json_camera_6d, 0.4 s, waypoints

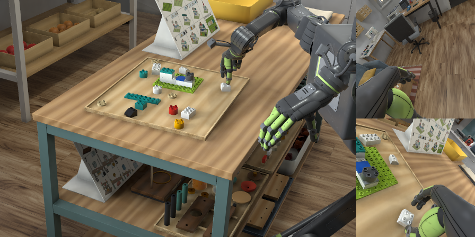R 179 -150 2044, -5 87 49, -12 -49 86, 42, tips 15 18 124, 24 75 125, 6 75 125, -10 40 67, -22 39 60. L 242 44 1215, -5 87 49, 98 -5 19, 96, tips 15 12 123, 21 -106 124, 4 -106 125, -13 -107 122, -28 -104 102. Base. Camera 912, 4 -87 -49
{"right": {"position": [0.179, -0.150, 2.044], "rotation": [-0.992, 0.012, -0.127, -0.116, -0.489, 0.864], "gripper": 0.042, "thumb": [0.015, 0.018, 0.124], "index": [0.024, 0.075, 0.125], "middle": [0.006, 0.075, 0.125], "ring": [-0.010, 0.040, 0.067], "little": [-0.022, 0.039, 0.060]}, "left": {"position": [0.242, 0.044, 1.215], "rotation": [-0.191, -0.487, 0.852, 0.981, -0.054, 0.188], "gripper": 0.096, "thumb": [0.015, 0.012, 0.123], "index": [0.021, -0.106, 0.124], "middle": [0.004, -0.106, 0.125], "ring": [-0.013, -0.107, 0.122], "little": [-0.028, -0.104, 0.102]}, "base": [0.000, 0.000, 0.000]}

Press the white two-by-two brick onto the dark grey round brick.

{"right": {"position": [0.178, -0.141, 2.049], "rotation": [-0.992, 0.012, -0.127, -0.116, -0.489, 0.864], "gripper": 0.042, "thumb": [0.015, 0.018, 0.124], "index": [0.024, 0.075, 0.125], "middle": [0.006, 0.074, 0.126], "ring": [-0.010, 0.040, 0.066], "little": [-0.021, 0.039, 0.059]}, "left": {"position": [0.242, 0.044, 1.215], "rotation": [-0.191, -0.487, 0.852, 0.981, -0.055, 0.188], "gripper": 0.096, "thumb": [0.015, 0.012, 0.123], "index": [0.021, -0.106, 0.124], "middle": [0.004, -0.106, 0.125], "ring": [-0.013, -0.107, 0.122], "little": [-0.028, -0.104, 0.102]}, "base": [0.000, 0.000, 0.001]}
